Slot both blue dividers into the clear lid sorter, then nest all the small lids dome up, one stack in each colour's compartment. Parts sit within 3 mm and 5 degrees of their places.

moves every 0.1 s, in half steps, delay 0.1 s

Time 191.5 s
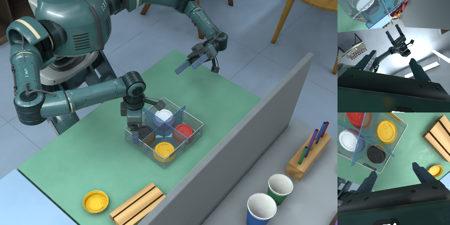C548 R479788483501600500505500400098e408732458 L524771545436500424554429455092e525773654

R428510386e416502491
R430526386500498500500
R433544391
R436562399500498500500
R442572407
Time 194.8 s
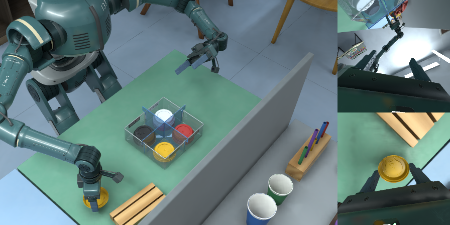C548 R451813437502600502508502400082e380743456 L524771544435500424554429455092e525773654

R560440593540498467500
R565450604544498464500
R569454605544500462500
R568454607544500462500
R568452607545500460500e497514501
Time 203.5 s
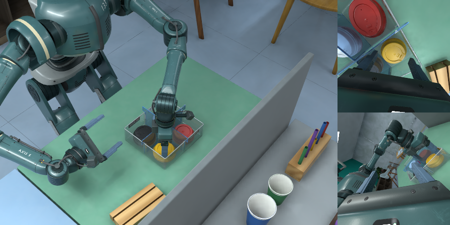C548 R463771473565500576554571454094e361757464 L507808488500600499502499400085e515744562

L532400536
L554416560
L566428574
L562444573
L547458556
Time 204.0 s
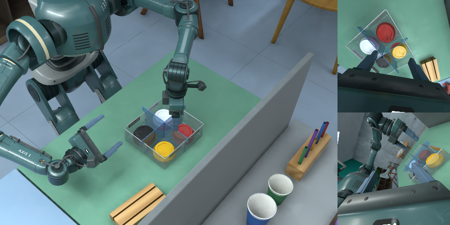C548 R463771473565500576554571454094e361757464 L517783499500600499502499400085e525731574

L525476532
L509492511
hold
hold
hold
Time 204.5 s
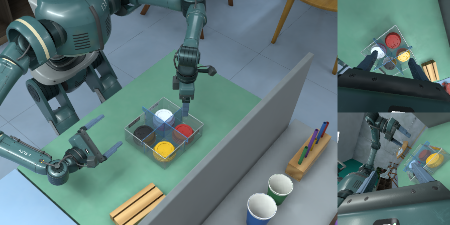C548 R463771473565500576554571454094e361757464 L523778507500600499502499400085e530728582

hold
hold
hold
hold
hold
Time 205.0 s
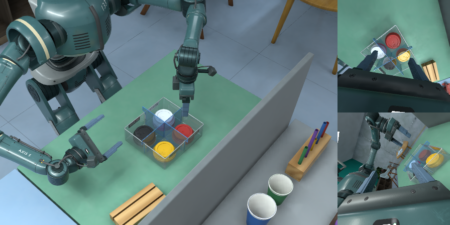C548 R463771473565500576554571454094e361757464 L523778507500600499502499400085e530728582

hold
hold
hold
hold
hold
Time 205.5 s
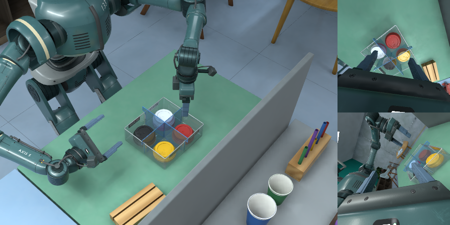C548 R463771473565500576554571454094e361757464 L523778507500600499502499400085e530728582

done
